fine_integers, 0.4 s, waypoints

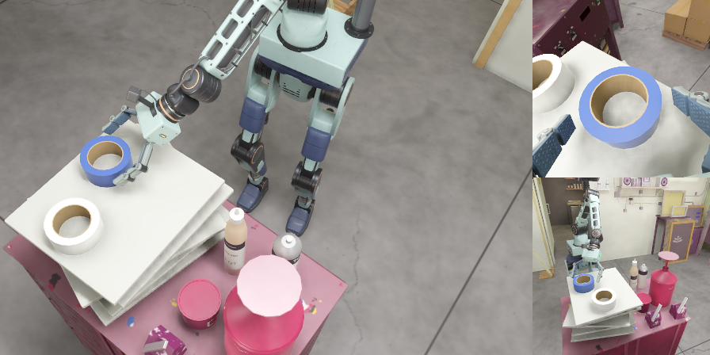R 687 -178 240, 56 -53 -64, -69 -72 -1, 138. Camera 1181 398 1259, -51 -20 -84, -46 88 7
68707,-17845,24021,24027,-9748,11296,13800

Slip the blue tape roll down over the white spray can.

69343,-18470,23372,24032,-9745,11305,13800
